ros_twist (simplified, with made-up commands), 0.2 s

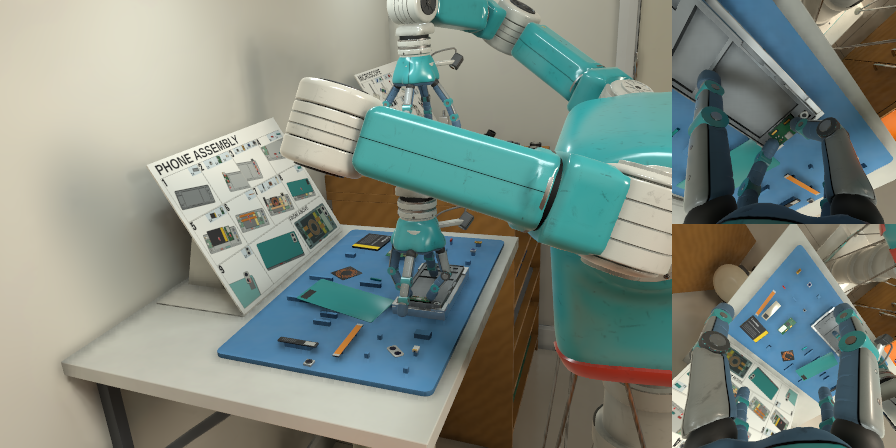R 404 -191 265, 0 0 -100, 1 100 0, 126, tips 0 -73 123, 72 0 123, 0 72 123, -72 0 123. L 341 53 43, 0 7 -100, -100 2 0, 23, tips 0 18 123, 84 0 118, 0 -18 123, -83 0 119. Base. Camera 83 892 480, 40 -85 -33, -91 -39 -9

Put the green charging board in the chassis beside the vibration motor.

right_twist: {linear: {x: 0.000, y: 0.000, z: 0.000}, angular: {x: 0.00, y: 0.00, z: 0.00}}
right_gripper: {position: 0.126}
right_thumb: {thumb_x: 0.000, thumb_y: 0.000, thumb_z: 0.000}
right_index: {index_x: 0.000, index_y: 0.000, index_z: 0.000}
right_middle: {middle_x: 0.000, middle_y: 0.000, middle_z: 0.000}
right_ring: {ring_x: 0.000, ring_y: 0.000, ring_z: 0.000}
left_twist: {linear: {x: 0.000, y: 0.000, z: 0.000}, angular: {x: 0.00, y: 0.00, z: 0.00}}
left_gripper: {position: 0.027}
left_thumb: {thumb_x: 0.000, thumb_y: 0.010, thumb_z: 0.005}
left_index: {index_x: 0.031, index_y: 0.000, index_z: -0.025}
left_middle: {middle_x: 0.000, middle_y: -0.010, middle_z: 0.004}
left_ring: {ring_x: -0.036, ring_y: 0.000, ring_z: -0.027}
cmd_vel: {linear: {x: 0.000, y: 0.000}, angular: {z: 0.00}}
